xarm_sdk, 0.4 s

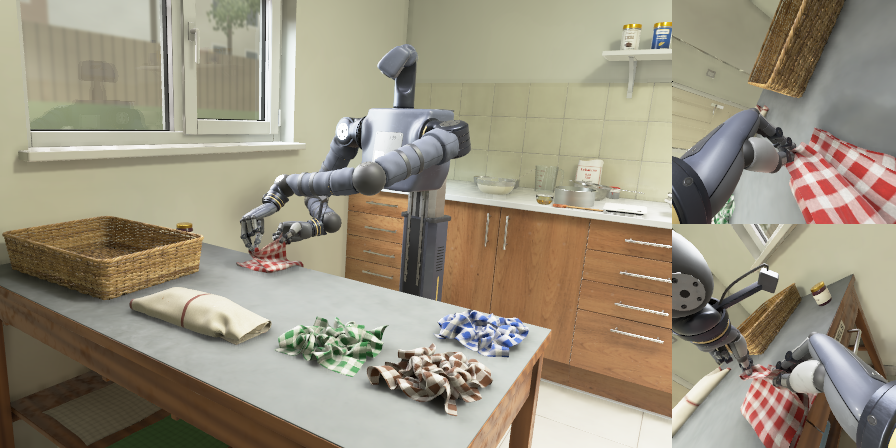R 465 -127 69, 85 45 -27, 48 -88 5, 0, tips 15 36 127, 24 47 125, 6 47 125, -10 43 56, -22 42 51. L 588 -89 71, 18 30 -94, -98 16 -14, 0, tips 15 -38 125, 25 -49 125, 7 -52 127, -10 -43 56, -22 -42 51. Base. Camera 1388 1188 463, -65 -73 -21, -75 66 4
right.set_servo_cartesian([465.3, -127.2, 69.0, 170.1, -74.1, 38.3])
right.set_gripper_position(0)
right.move_thumb(15.4, 36.5, 126.7)
right.move_index(24.3, 47.5, 124.8)
right.move_middle(6.0, 47.5, 125.4)
right.move_ring(-10.3, 43.3, 55.9)
right.move_little(-21.9, 42.0, 50.8)
left.set_servo_cartesian([588.5, -88.6, 71.3, -171.7, 19.0, -96.7])
left.set_gripper_position(0)
left.move_thumb(14.8, -37.6, 125.3)
left.move_index(25.0, -48.7, 125.3)
left.move_middle(6.7, -51.7, 126.8)
left.move_ring(-10.2, -43.3, 55.8)
left.move_little(-22.0, -42.1, 50.7)
base.move(0.0, 0.0, 0.0)

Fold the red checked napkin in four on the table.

right.set_servo_cartesian([452.4, -83.2, 108.2, 146.9, -71.1, 61.9])
right.move_thumb(20.3, 84.9, 101.5)
right.move_index(16.7, 29.1, 114.9)
right.move_middle(3.9, 29.0, 113.2)
right.move_ring(-10.8, 43.6, 55.4)
right.move_little(-21.4, 41.5, 51.2)
left.set_servo_cartesian([577.5, -43.0, 110.1, -171.6, 16.1, -95.8])
left.move_thumb(20.8, -80.3, 102.0)
left.move_index(17.0, -29.8, 115.9)
left.move_middle(3.8, -30.1, 113.2)
left.move_ring(-10.4, -43.0, 55.4)
left.move_little(-21.6, -42.1, 50.7)
